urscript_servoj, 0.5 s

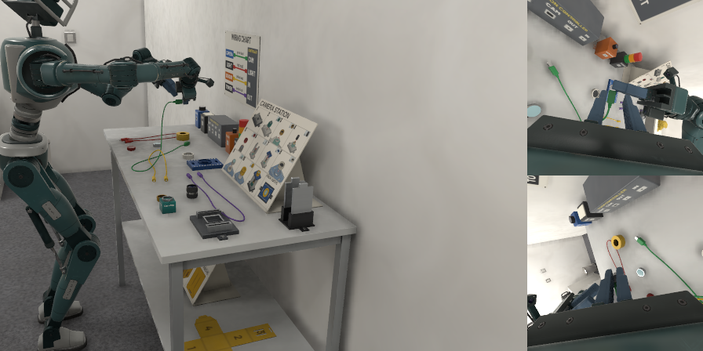R joints 95 46 -94 81 131 -61 27, 555 -135 212, 9 71 -70, 1 -70 -71, 7. L joints 56 5 -43 102 40 -81 76, 522 -95 244, 51 -62 -60, -1 -70 71, 29. Torso joints 414. Base. Camera 67 -2061 572, 38 87 -32, 92 -39 4
servoj([1.6554, 0.8025, -1.6439, 1.4126, 2.2822, -1.0701, 0.4639]) # right
rq_move(239) # right
servoj([0.9738, 0.0821, -0.7551, 1.7727, 0.7060, -1.4080, 1.3274]) # left
rq_move(188) # left
set_torso([0.414])
set_base([0.000, 0.000, 0.0000])

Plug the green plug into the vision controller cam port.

servoj([1.6562, 0.8017, -1.6448, 1.4121, 2.2815, -1.0706, 0.4636]) # right
rq_move(255) # right
servoj([0.9388, 0.0560, -0.7944, 1.7394, 0.6556, -1.3563, 1.3280]) # left
set_base([0.000, 0.000, -0.0001])
